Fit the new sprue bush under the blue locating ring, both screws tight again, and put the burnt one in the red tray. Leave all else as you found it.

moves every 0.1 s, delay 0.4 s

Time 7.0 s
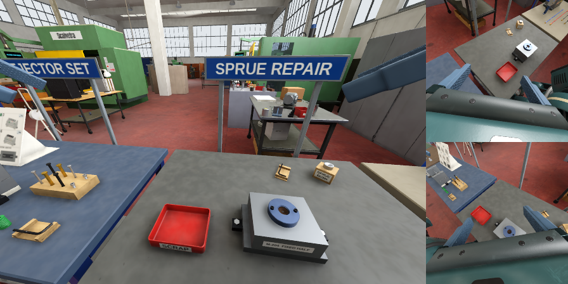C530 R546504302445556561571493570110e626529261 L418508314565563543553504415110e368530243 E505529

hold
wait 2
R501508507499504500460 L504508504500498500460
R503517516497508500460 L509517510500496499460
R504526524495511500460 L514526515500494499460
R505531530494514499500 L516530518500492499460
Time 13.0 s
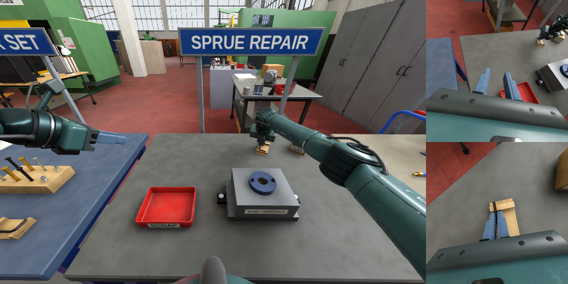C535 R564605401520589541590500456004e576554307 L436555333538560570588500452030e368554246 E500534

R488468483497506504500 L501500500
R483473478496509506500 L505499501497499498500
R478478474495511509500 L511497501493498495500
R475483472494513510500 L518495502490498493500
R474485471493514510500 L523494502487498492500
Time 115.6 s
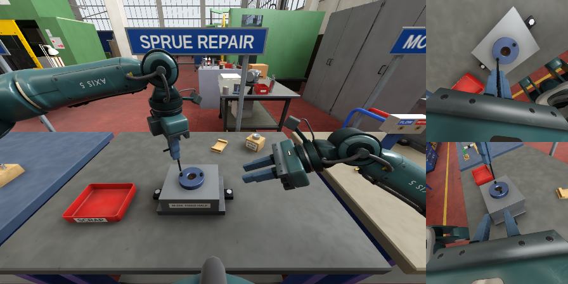C535 R521568314418554519523501597029e624567265 L475564325498600499552500415005e407521298 E500534

L501505500500497500500
L501509500500495500500
L500511500
L500508500500497500500
L500505499500487500500
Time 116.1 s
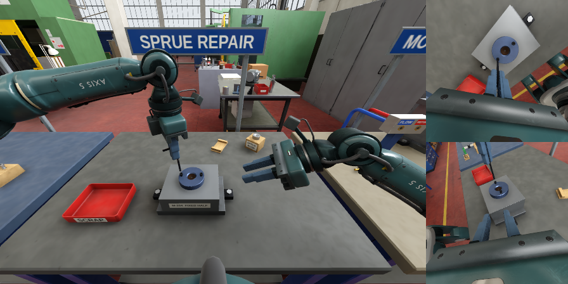C535 R521568314418554519523501597029e624567265 L475565325498600500552500414005e407521298 E500534

L501502499500474500500
L501501499500468499500
L502501499500467500500e500493498
L502501499500468500500
L502501500500470500500
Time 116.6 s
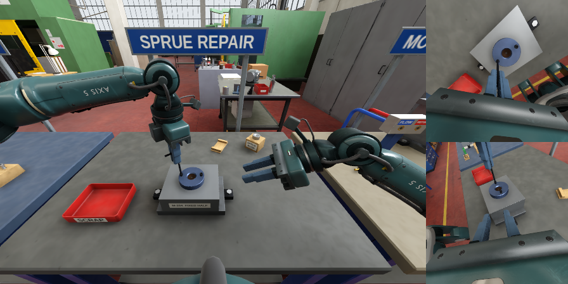C535 R521568314418554519523501597029e624567265 L475568325498600499569501427005e406522298 E500534

L501501500500481500500
hold
L500501500500499500500
hold
hold
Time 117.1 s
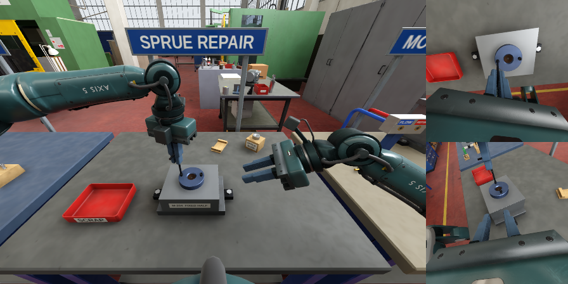C535 R521568314418554519523501597029e624567265 L476568324499600498596500471005e407520298 E500534

L500499500500504500500
L500497501500507500500
L500495501500506500500
L500493500
L500495500501501499500
hold
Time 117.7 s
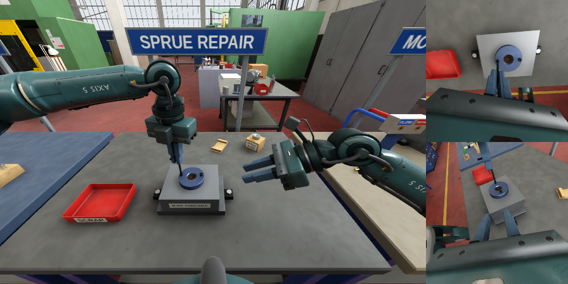C535 R521568314418554519523501597029e624567265 L476568324499600498595500469005e407520298 E500534

hold
L500500500
hold
hold
L499492500
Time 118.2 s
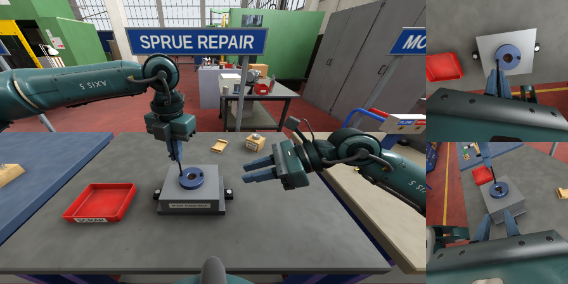C535 R521568314418554519523501597029e624567265 L476566324500600499594500465005e407519297 E500534

L498484500501500500500
L493480501504500498500
L486483503506500496500
L476488505510500494500
R499500501500500500540 L470494506513500492500
R496500503500503499540 L467496506515500491500
R492500506500507499540 L466496506515500491500
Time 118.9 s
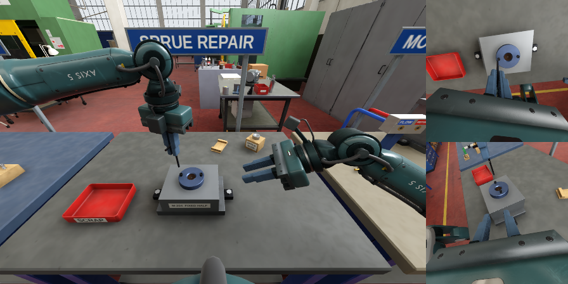C535 R521568314418554519523501597029e624567265 L473559325503600504594499465005e403517295 E500534

R487500508499511499540 L466496506515500491500e461516460
R483500509499513499540 L466496506515500491500e465518458
R480500510499516498540 L466496506515500491500e468519455
R478500511499517498535 L466496506515500491500
R477500512498518498500 L467495505515500491500
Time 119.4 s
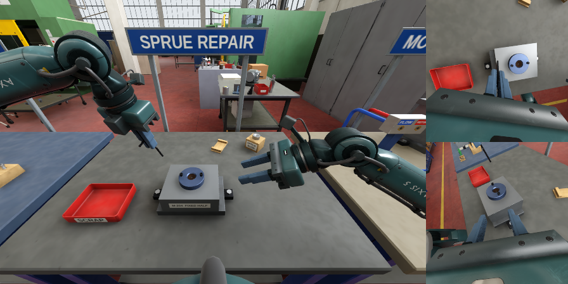C535 R519568316420555524529501596052e623567267 L458557328516595526593494464005e386522282 E500534

R476500511498517498500 L468495505514500491500
R476499508499517499500 L470495505513500492500
R477499505499518499500 L474496504512500493500
R479499502499518498500 L478496503510500494500
R481500499499518498500 L481497502508500495500
